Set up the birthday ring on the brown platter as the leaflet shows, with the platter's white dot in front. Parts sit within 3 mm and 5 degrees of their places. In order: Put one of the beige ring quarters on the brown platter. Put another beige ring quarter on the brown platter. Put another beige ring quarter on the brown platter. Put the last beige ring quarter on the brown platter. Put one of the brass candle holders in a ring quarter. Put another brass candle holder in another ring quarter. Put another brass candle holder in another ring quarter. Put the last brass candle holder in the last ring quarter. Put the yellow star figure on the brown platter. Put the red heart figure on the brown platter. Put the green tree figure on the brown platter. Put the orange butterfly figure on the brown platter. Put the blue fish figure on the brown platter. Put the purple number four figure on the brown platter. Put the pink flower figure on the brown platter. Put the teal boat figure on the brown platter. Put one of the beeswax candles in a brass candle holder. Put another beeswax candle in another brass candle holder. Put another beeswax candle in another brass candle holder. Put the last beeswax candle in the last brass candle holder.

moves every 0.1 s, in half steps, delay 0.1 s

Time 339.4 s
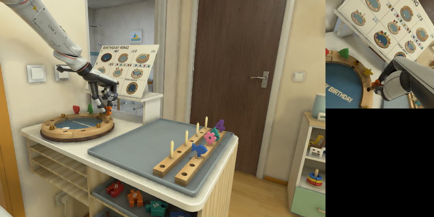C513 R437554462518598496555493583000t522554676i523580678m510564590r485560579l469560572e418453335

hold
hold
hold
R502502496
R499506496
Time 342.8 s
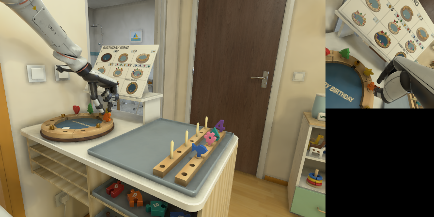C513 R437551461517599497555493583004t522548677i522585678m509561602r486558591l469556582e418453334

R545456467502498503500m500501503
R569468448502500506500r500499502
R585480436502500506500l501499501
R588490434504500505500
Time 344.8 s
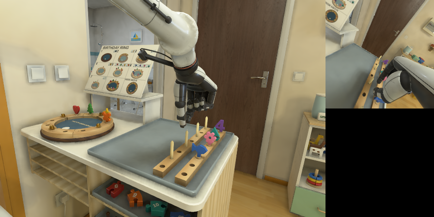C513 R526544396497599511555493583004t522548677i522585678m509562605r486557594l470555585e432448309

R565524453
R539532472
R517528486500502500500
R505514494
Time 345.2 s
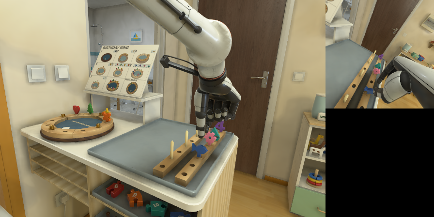C513 R535550389494599512556493583004t522548677i522585678m509562605r486557594l470555585e440450310

hold
hold
hold
hold
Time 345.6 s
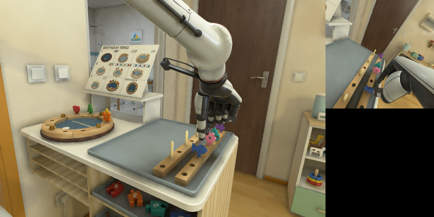C513 R535550389495599512556493583004t522548677i522585678m509562605r486557594l470555585e440450310

R502504499
hold
hold
R500502497
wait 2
R492518503
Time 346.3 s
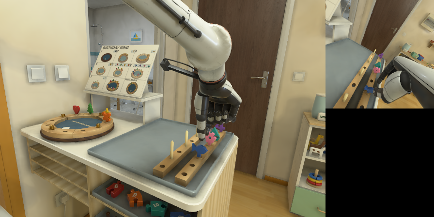C513 R535550389495599512556493583004t522548677i522585678m509562605r486557594l470555585e440450310

R484536509
R487546507
R497544500
R502544496
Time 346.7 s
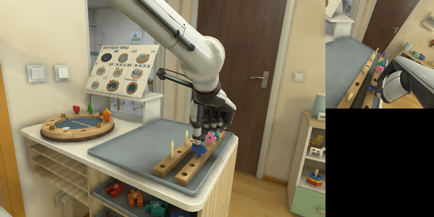C513 R533557391495599511556493583004t522548677i522585678m509562605r486557594l470555585e441450311

R503538498
R500522497
hold
R500502497
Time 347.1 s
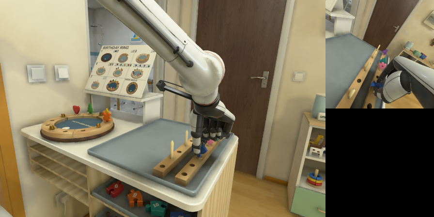C513 R533564391495599512556493583004t522548677i522585678m509562605r486557594l470555585e444451313

hold
Rt500503500i500498500
Rt500505500i500495500
Rt500505500
Rt500505500i501495500
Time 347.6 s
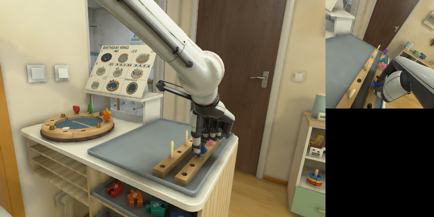C513 R533564391495599512556493583000t522551677i522582678m509562605r486557594l470555585e444451313

Rt500501500i500499500
Rt500504498i501496498r500500499l500500499
Rt500507497i501492497m500500496r500500496l501501497
Rt501510497i502490497l501501496
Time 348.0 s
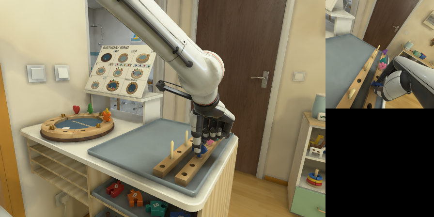C513 R533564391495599512556493583000t522552677i523580678m509562605r486557593l470555584e444451313

R502500499m500500495r500500496l501501496
R500492497m500500495r500500496l501501496
R500482497r500500496
R500476497m500500496r500501496l500501497
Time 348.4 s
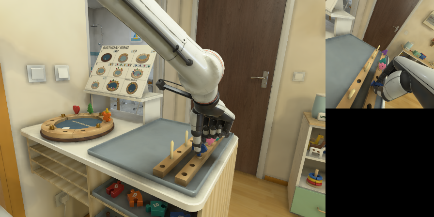C513 R533562391495599512556493583000t522553676i523580678m509562598r486557587l470557578e443451312

R499472498m500500496r500501496l500501497
R488464504
R469458512m500500496r499501496l500501497
R442464525m500500496l500501497
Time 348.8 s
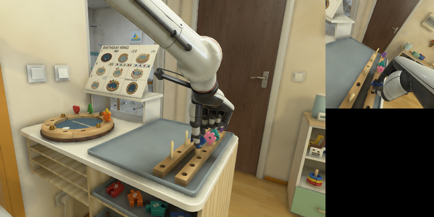C513 R531555392495599512556493582000t522553676i523580678m509562594r486558583l470558575e440450311

R417472535
R408484540m500501497r500502498
R406492538
R405498539
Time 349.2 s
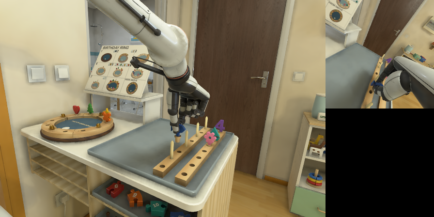C513 R513549400496599511556493582000t522553676i524580678m509563590r486559580l469559573e428447307

R408498540
R409500538
R408502540
R408502540
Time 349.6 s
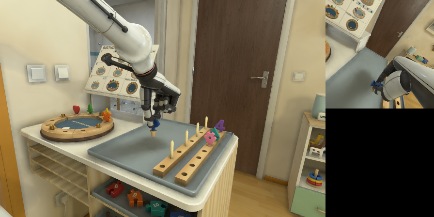C513 R489549410496599511556493582000t522553676i524580678m509563589r486560580l469559573e418447299

R409500538
R406500541
R406500541
R405500539501498504500
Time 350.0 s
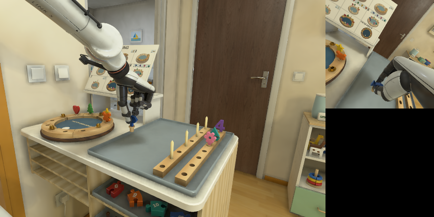C513 R468549420496599511556493582000t522553676i524580678m509563589r486560580l469559573e416447296

R409500538
R406500541
R408500540
R408500540
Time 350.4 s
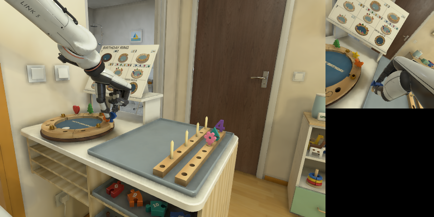C513 R449548428496599511556493583000t522553676i524580678m509563589r486560580l469559573e418447296

R410500540
R408500540
R408500540
R406500541
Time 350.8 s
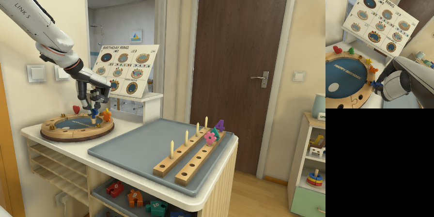C513 R428548437496599511556493583000t522553676i524580678m509563589r486560580l469559573e419447302

R406500541t502509497m500501500r499501499
R406500538
R406500538
R408500540501498502500
